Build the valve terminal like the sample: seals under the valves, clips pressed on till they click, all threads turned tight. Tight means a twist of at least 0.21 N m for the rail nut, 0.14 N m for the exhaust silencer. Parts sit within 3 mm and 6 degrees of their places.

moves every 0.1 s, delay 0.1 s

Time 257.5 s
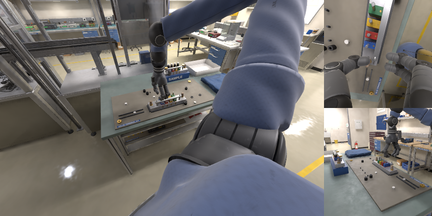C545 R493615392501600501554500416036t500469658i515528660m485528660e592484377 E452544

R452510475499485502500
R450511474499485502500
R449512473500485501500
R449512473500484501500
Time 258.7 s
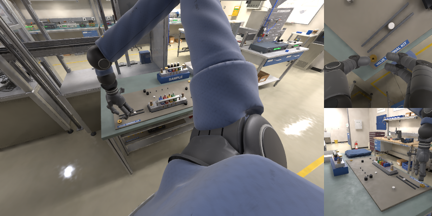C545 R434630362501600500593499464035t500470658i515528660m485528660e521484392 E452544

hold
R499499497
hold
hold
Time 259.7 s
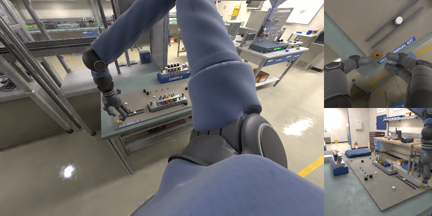C545 R431630361500600500594500467035t500470658i515528660m485528660e517486393 E452544

R497517498500490500500
R496521497500488500500
R497520497500491501500
R499515498501496501500
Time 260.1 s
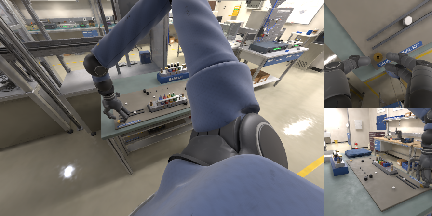C545 R430637360501600500598499480035t500470658i515528660m485528660e512489393 E452544

R501511498
R500507499
R500503499500500500500
hold
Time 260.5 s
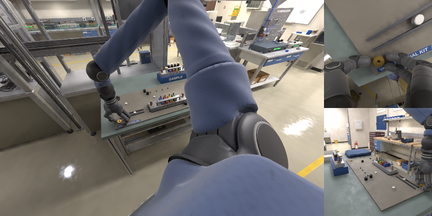C545 R430643360500600500599500483035t500470658i515528660m485528660e509492394 E452544

hold
R500500499t500508500i500492500m500492500
R500499499t500512500i500488500m500488500
hold
Rt500498500i500501500m500501500
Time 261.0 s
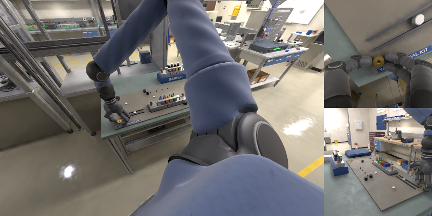C545 R430643360500600500599500484024t500476658i515523660m485522660e509492394 E452544

Rt500498499i500502499m500501499
Rt500500498i500501499m500500499
Rt500504498i500497499m500496499
Ri500496499
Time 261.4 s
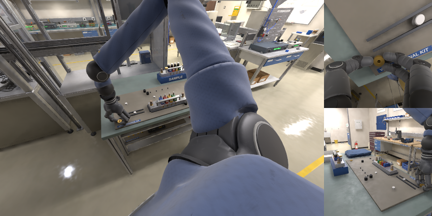C545 R430643360500600500599500484021t500478658i515521659m485520659e510492394 E452544

hold
Rt500501500i500498500
Rt500502500
hold
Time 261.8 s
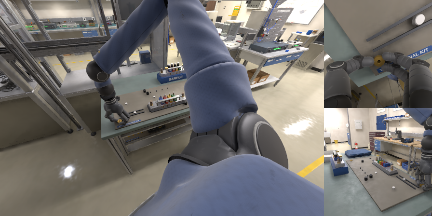C545 R430643360500600500599500483017t500479657i515519659m485518659e510492394 E452544

Ri500498500
Rt500503499
Ri500497499m500497499
R500497499
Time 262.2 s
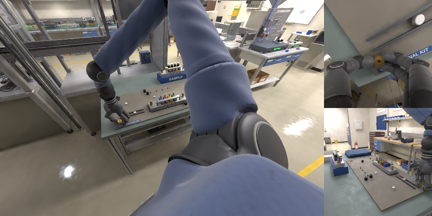C545 R430643360500600500599500483017t500480657i515519660m485518659e510492394 E452544

R500493499t500503499e506502502
R504487501500499500500
R510482504500497500500t500504499
R521479510500495500500i500497499
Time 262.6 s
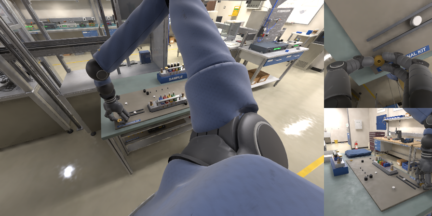C545 R431640361500600500599500484016t500480658i515519660m485518659e512491394 E452544

R534481516500492500500
R543482521500489500500m500497499e558498504
R545482523500488500500t500504498i500496498m500496499e562501502
R546482523500488499500e562502499
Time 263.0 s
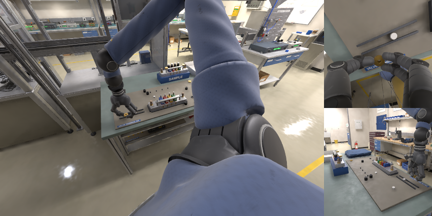C545 R443633367499600500600501495016t500480658i515519660m485518659e531488395 E452544

R545482523501489499500e560505497
R545481523501489499500e561506495
R546482523500489499500
R546482523500488499500
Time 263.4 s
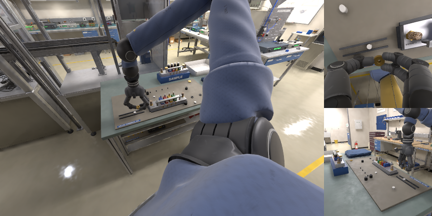C545 R462626378499600500599501512015t500480658i515519659m485518660e558489393 E452544

R545482523501488499500
R543484522501489498500
R541488521501490498500e547521491
R530495516501493498500e533517494
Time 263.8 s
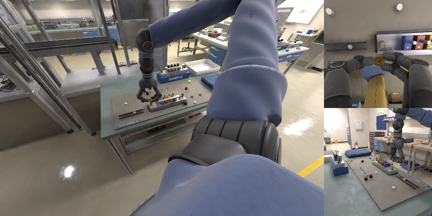C545 R481619387499600499596502529015t500480658i515519659m485518660e583495388 E452544

R516505508501496499500e510500495
R505508502e496488496
Re495492498
hold
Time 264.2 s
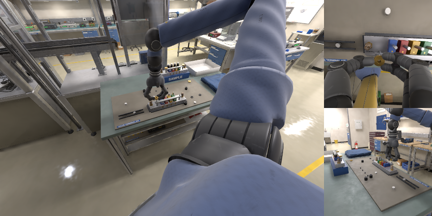C545 R489620392499600500593501536015t500480658i515519659m485518660e590496385 E452544

R501498499
hold
hold
hold
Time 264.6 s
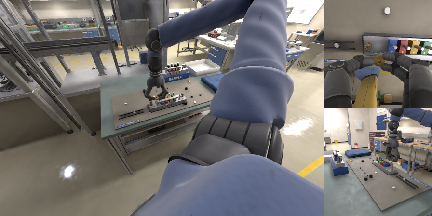C545 R489621392499600500593501536015t500480658i515519659m485518660e590496385 E452544

hold
hold
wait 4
R501501499
R502504499
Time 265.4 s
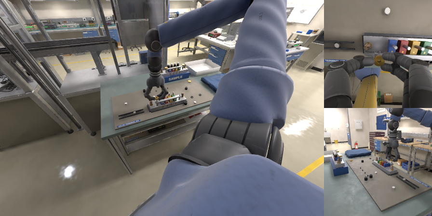C545 R489621392500600500593500536015t500480658i515519659m485518660e590496385 E452544

R501505498
R500505498
hold
hold
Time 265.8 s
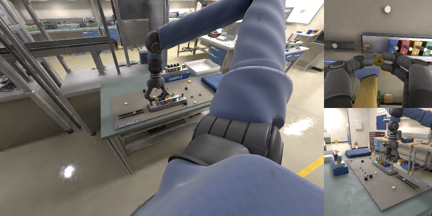C545 R489623392500600500593500536015t500480658i515519659m485518660e590497386 E452544

hold
hold
R500500499
R500502499
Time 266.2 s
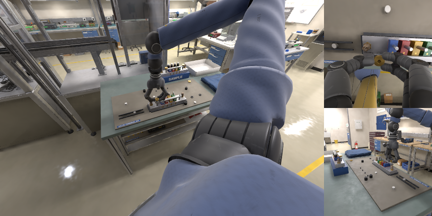C545 R490623392500600500593500536015t500480658i515519659m485518660e590497386 E452544

R500503499
R500503499
hold
hold
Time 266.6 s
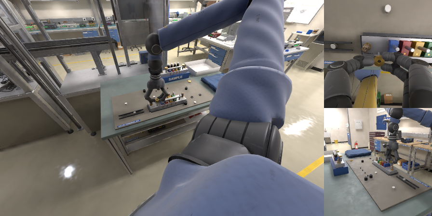C545 R489625392500600500593500536015t500480658i515518659m485518660e589497387 E452544

R500499499t500505498i500498500
hold
hold
R500500499
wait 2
R500500499500505500500
R500500499500511500500
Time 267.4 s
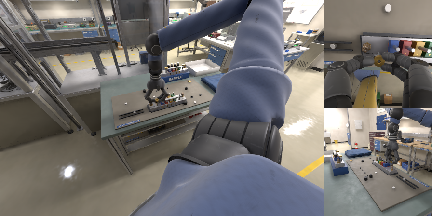C545 R489625392500600500594500535015t500480658i515518659m485518660e589497387 E452544

R500500499500520500500
R500500499500529500500e503509503
R500500500500537500500
R500500500500542500500
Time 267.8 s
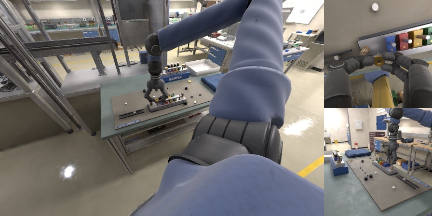C545 R489625392500600500600500502015t500480658i515518659m485518660e589498387 E452544

R500500500500543500500
R500500500500543500500
R501500500500543500500e504510502
R501500500500543500500
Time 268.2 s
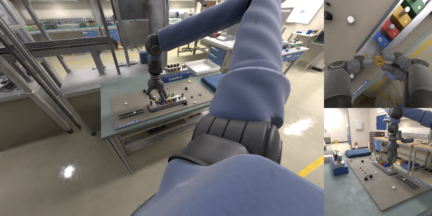C545 R489626393500600500587500450015t500481658i515518659m485518660e590500388 E452544

R501500500500543500500
R501500499500542500500
R501500499500539500500e504510502
R501500499500535500500
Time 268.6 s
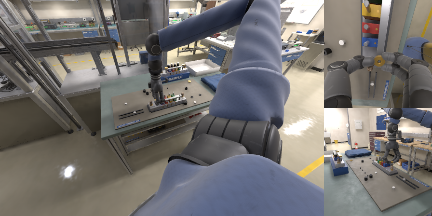C545 R490625393500600500535500406015t500481658i515518660m485518660e591501388 E452544

R501500499500526500500
R500499499500516500500
R500500499500508500500
hold
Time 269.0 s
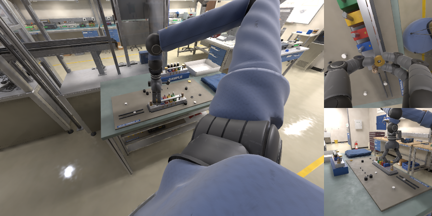C545 R490625393500600500503500400015t500481658i515519660m485518660e591503388 E452544

hold
Rt500503498m500497499
Rt500501500i500499500m500499500
Rt500499500i500501500m500501500
Rt500498500i500502500m500502500
Rt500496500i500503500m500503500
Rt500495500i500504500m500504500
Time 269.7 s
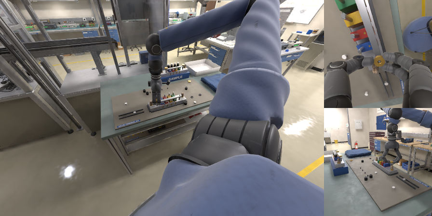C545 R490625393500600500502500400018t500479658i515520660m485519660e591503388 E452544

Rt500495500i500506500m500506500
hold
Rt500498501i500502500m500503500
hold
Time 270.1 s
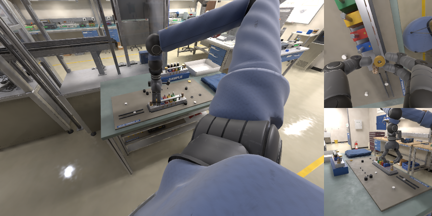C545 R490626393500600500502500400029t500474658i515526660m485526660e591503388 E452544

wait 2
R500492498t500497500i500503500m500503500
R500484499e502489494
R504474503500498500500m500502500e505478487
R508467509500496500500e508473482
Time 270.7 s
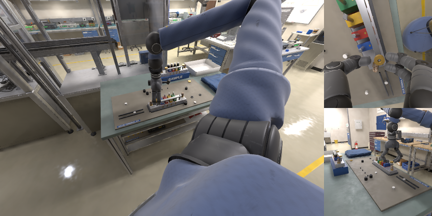C545 R490623393500600500502500400034t500471659i515528660m485528660e592501387 E452544

R518473521500493500500e515481482
R527485533500489499500e520495486
R533498539500487499500e517494487
R534506541501486500500e514495488
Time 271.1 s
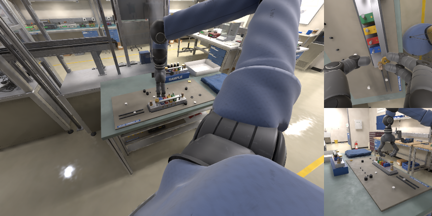C545 R497613402500600500512500401036t500470659i515529660m485528660e598493380 E452544

R534507541501486499500e514502493
R534508540501486499500e514510497
R535508540501486499500
R535508540501485499500
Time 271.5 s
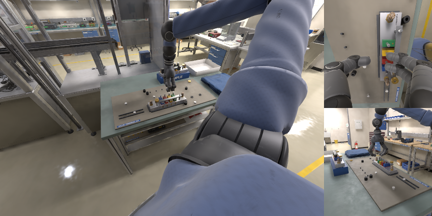C545 R511616420499600499532499405036t500470659i515529660m485528660e604493376 E452544

R534508540502485499500
R534508540502486499500
R534508540501486500500
R534508540501486500500
